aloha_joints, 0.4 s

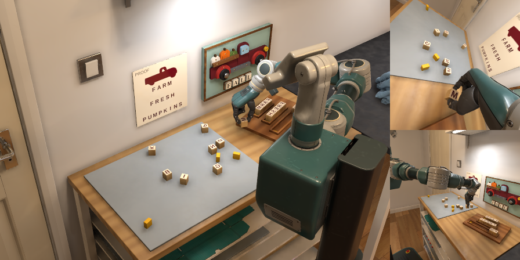R joints 88 84 -102 88 119 -54 -58, 476 -421 96, -4 -5 -100, 64 77 -6, 12, tips 15 27 124, 15 62 125, 6 45 63, -10 43 56, -22 42 51. Torso joints 685. Base. Camera -325 937 1220, 48 -64 -60, -80 -61 0
[1.531, 1.463, -1.782, 1.543, 2.070, -0.947, -1.016, 0.12, 0.015, 0.027, 0.124, 0.015, 0.062, 0.125, 0.006, 0.045, 0.063, -0.010, 0.043, 0.056, -0.022, 0.042, 0.051, 0.685, 0.000, 0.000, 0.000]

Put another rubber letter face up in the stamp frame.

[1.482, 1.630, -1.740, 1.451, 2.018, -0.886, -0.833, 0.00, 0.016, 0.041, 0.121, 0.017, 0.048, 0.122, 0.006, 0.045, 0.063, -0.010, 0.043, 0.056, -0.021, 0.042, 0.051, 0.685, 0.000, 0.000, 0.000]
